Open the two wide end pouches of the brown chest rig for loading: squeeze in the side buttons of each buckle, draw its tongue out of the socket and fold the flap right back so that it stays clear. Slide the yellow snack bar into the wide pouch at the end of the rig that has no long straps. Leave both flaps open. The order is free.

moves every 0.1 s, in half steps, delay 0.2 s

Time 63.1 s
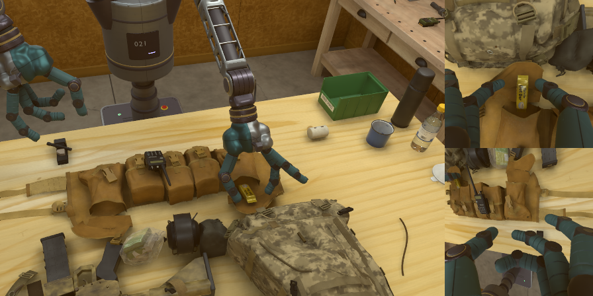C545 R392695470539591484410533471036t500430732i537578735m500494720r463466665e352560582 L545738441521585452405507471079t500557733i537341711m500450735r463336706e490627584

L541484483486498488500
L534492486489498492500
L526500489490498493500t500500501
L516510495492498494500
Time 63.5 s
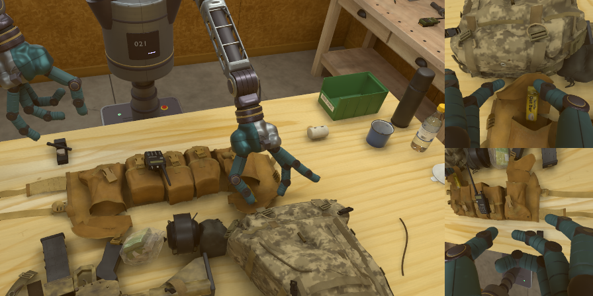C545 R392695470539591484410533470036t500430732i537578735m500494720r463466665e352559582 L554734437528579445406512469075t500553731i537341711m500450735r463336706e491629584

L507516499493498496500
L501520503495498497500
L503524504495500497500
L503526504t500501501
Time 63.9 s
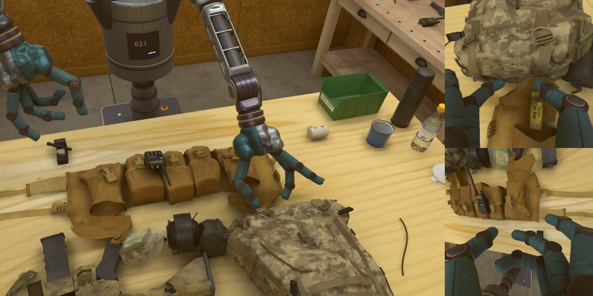C545 R392695470539591484410533470036t500430732i537578735m500494720r463466665e352559582 L557736435530576442406513468074t500552731i537341711m500450735r463336706e491632584

L506526505t500503501i500494494
hold
Lt500505502
hold
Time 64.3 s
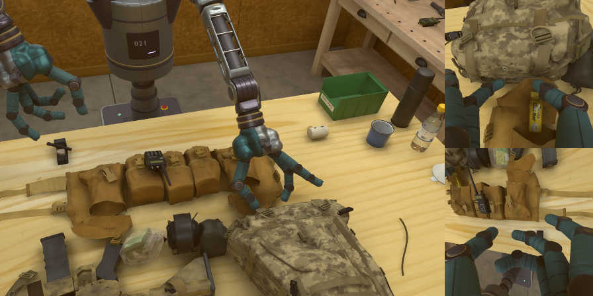C545 R392695470539591484410533470036t500430732i537578735m500494720r463466665e352560582 L556738434529574439406511468072t500550731i537341712m500450735r463336707e492632584

Lt500506502i500494494
hold
L505512512505496496500t500507502
L505508516506494497500i500493494
L503508520508494497500t500508502i500493494
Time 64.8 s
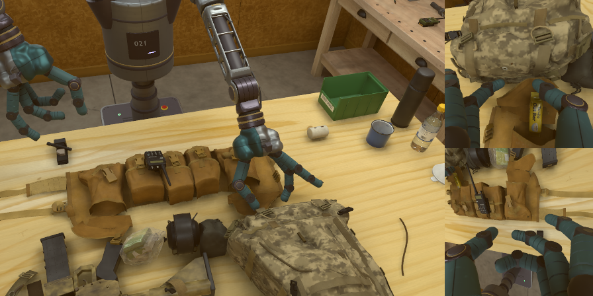C545 R392695470539591484410533470036t500430732i537578735m500494720r463466665e352560582 L556738434529574439406511468072t500550731i537342712m500450735r463336707e492632584

L499512524511496497500
L499516529513498498500
L498520530514500498500
L498522533514500498500t500502500
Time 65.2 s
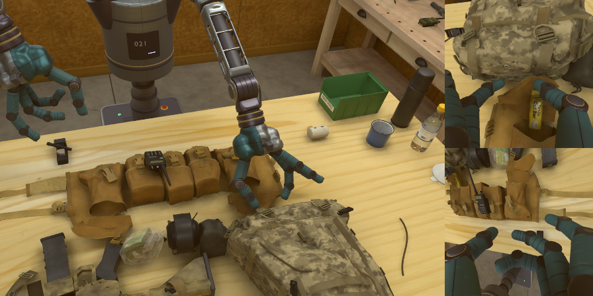C545 R392695470539591484410533471036t500430732i537578735m500494720r463466665e352560582 L556737436530576442407511466077t500555733i537337707m500450735r463336707e491630584

L498524535514500498500
L497524537516500499500t500500499
L497522537516500499500t500499500
L499520531514500498500
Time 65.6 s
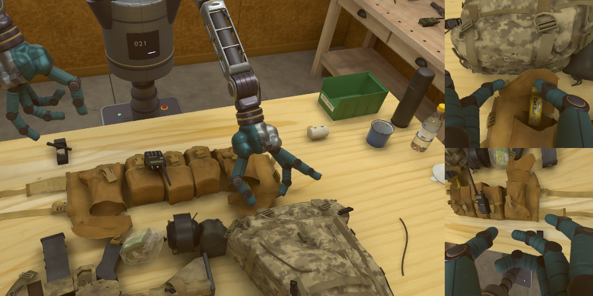C545 R392695470539591484410533470036t500430732i537578735m500494720r463466665e352560582 L555739441529580447406512467079t500557732i537336707m500450735r463336707e491628584

L501518523511500497500t500499501
hold
L504514513t500499501
hold
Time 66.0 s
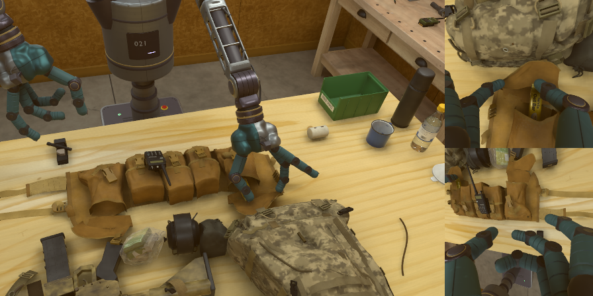C545 R392695470539591484410533470036t500430732i537578735m500494720r463466665e352560582 L554740445527584453406512468076t500555732i537336707m500450735r463336707e491627584

hold
hold
L506510514506500497500
L509506518511500497500
L507504522511500497500
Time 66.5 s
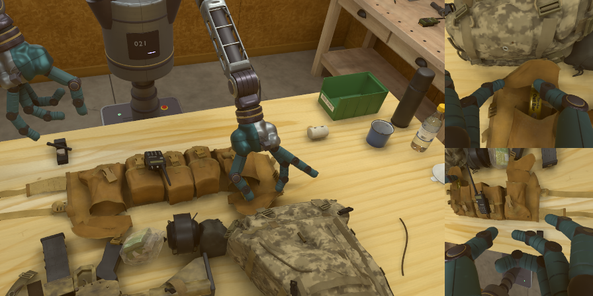C545 R392695470539591484410533470036t500430732i537578735m500494720r463466665e352560582 L554740446527584453406512468075t500553732i537336707m500450735r463336707e491627584

L503504524510500498500t500499500
L499508527508500497500
L497508528507500499500
L493506526509498500500
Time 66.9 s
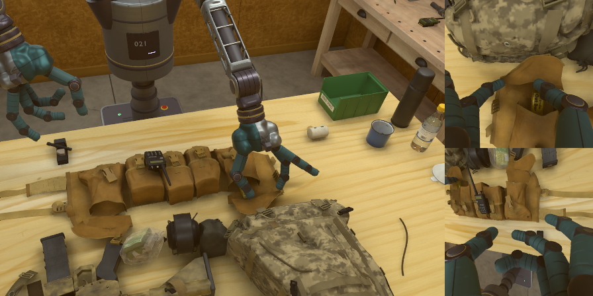C545 R392695470539591484410533470036t500430732i537578735m500494720r463466665e352560582 L554741449527587458406514469075t500553732i537336707m500450735r463336707e491628584

L496504525509498500500
L497502519508500502500
L502500514
L502498510
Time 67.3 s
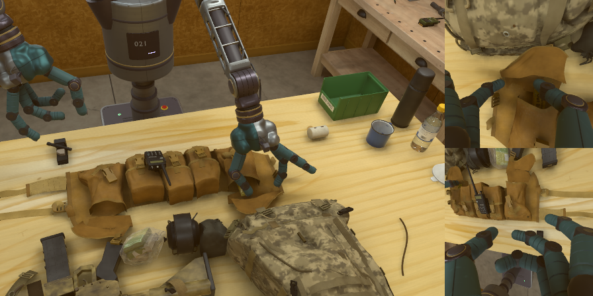C545 R392695470539591484410533470036t500430732i537578735m500494720r463466665e352559582 L553743453527589463406515469075t500553732i537336707m500450735r463336707e490627584

hold
hold
hold
L499492497498500499500
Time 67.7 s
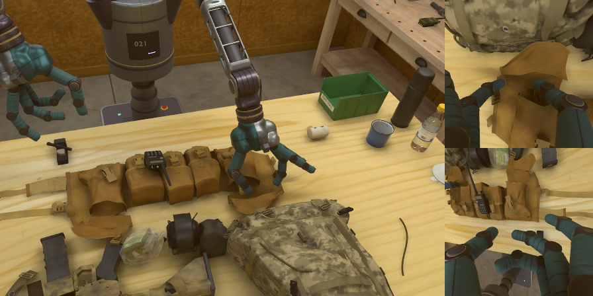C545 R392695470539591484410533470036t500430732i537578735m500494720r463466665e352559582 L553744455526590465406515470075t500553732i537336707m500450735r463336707e490627584

L501488489496500498500
L501490485494500499500
L505498487494500499500
L505504491492500498500
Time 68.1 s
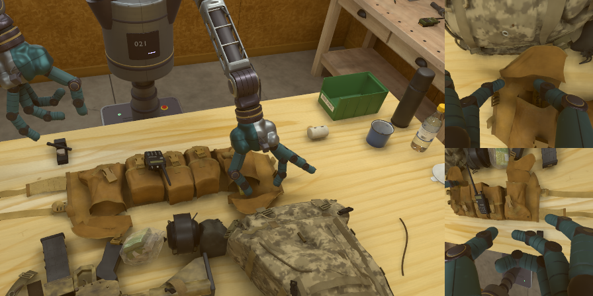C545 R392695470539591484410533470036t500430732i537578735m500494720r463466665e352559582 L553743452527589463406516469075t500553732i537336707m500450735r463336707e490628584

L502508496
L501508503t500501500
L501510507500498500500
L500514513504498500500t500502500
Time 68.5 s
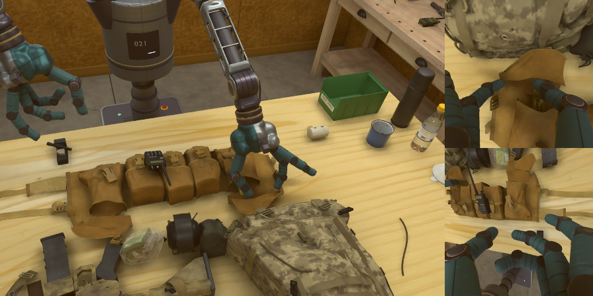C545 R392695470539591484410533470036t500430732i537578735m500494720r463466665e352559582 L553744451527588460406515470074t500552732i537336707m500450735r463336707e491630584

L498516521509498500500
L496516529512498499500
L497516532510500498500t500503501
L497514532510500498500t500503501
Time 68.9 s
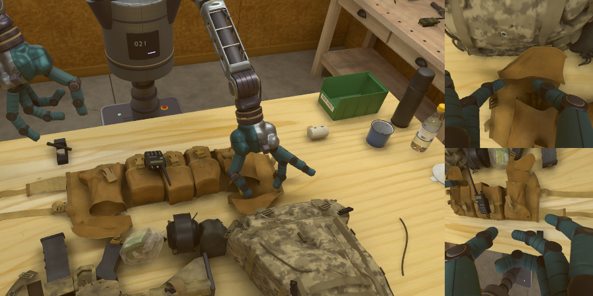C545 R392695470539591484410533471036t500430732i537578735m500494720r463466665e352560582 L552745453526590464406514469074t500552731i537336707m500450735r463336707e491630584

L498512530510500498500
L497508528512500499500
L497506528512500499500
L499504524509500500500
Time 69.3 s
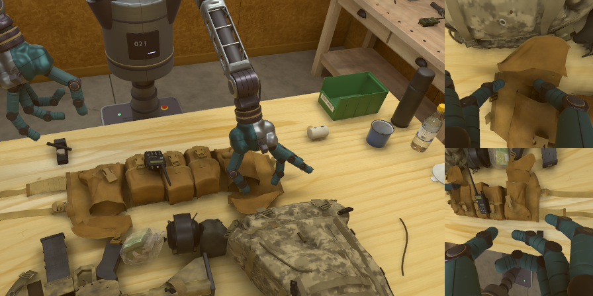C545 R392695470539591484410533470036t500430732i537578735m500494720r463466665e352560582 L552746457525591468406515470075t500553732i537336707m500450735r463336707e491628584

L498500521507500499500
L496500521507502499500
L495500518
L497502514504502500500
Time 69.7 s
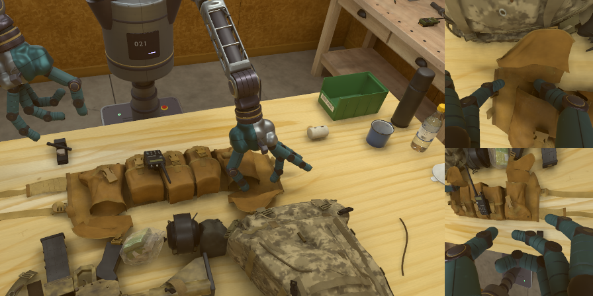C545 R392695470539591484410533470036t500430732i537578735m500494720r463466665e352559582 L551746460525593473406516470075t500554732i537336707m500450735r463336707e491630584

Lt500501500
hold
L497502510
hold
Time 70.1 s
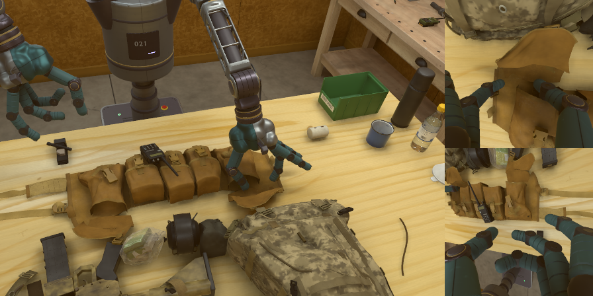C545 R392695470539591484410533470036t500430732i537578735m500494720r463466665e352559582 L551746461524594475406516470075t500553732i537336707m500450735r463336707e491631584

hold
hold
hold
hold
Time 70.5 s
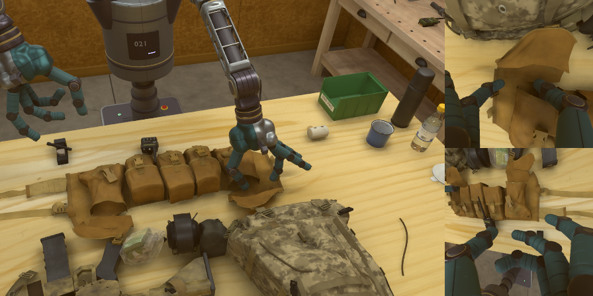C545 R392695470539591484410533470036t500430732i537578735m500494720r463466665e352559582 L551746461524594475406516470075t500553732i537336707m500450735r463336707e491631584

hold
Lt500501500i500495495m500487500r500495495
Lm500485501
Lm500485501
Li500495495m500485500r500495495
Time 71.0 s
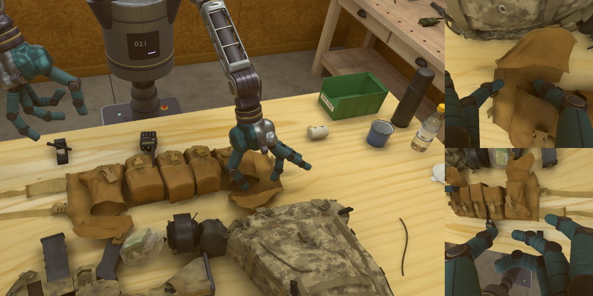C545 R392695470539591484410533470036t500430732i537578735m500494720r463466665e352559582 L551746461524594475406516470083t500553732i537334705m500441735r463334705e491631584

Lm500485500
Li500495495m500485500r500495495
Li500498498m500485500r500498498
Lm500485500
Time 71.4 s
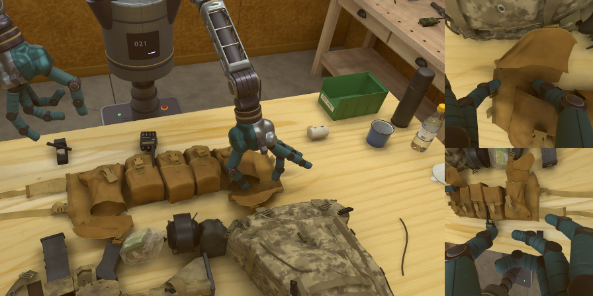C545 R392695470539591484410533471036t500430732i537578735m500494720r463466665e352559582 L551746461524594475406516470083t500551732i537330701m500439735r463330701e491632584

hold
Lm500485500
hold
hold
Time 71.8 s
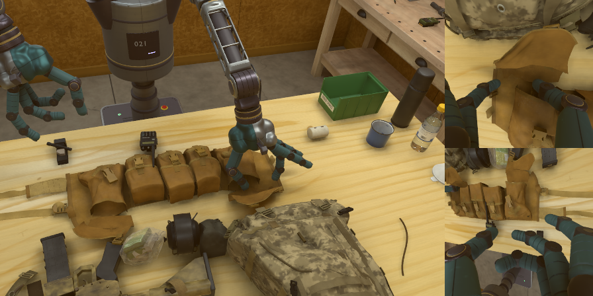C545 R392695470539591484410533471036t500430732i537578735m500494720r463466665e352559582 L550746461523594475406515470083t500550732i537329700m500439735r463329700e491632584

L501498507495490497500
L500496504490476497500
L498494508490466497500m500485500
R501496503 L498496512494464499500m500485499
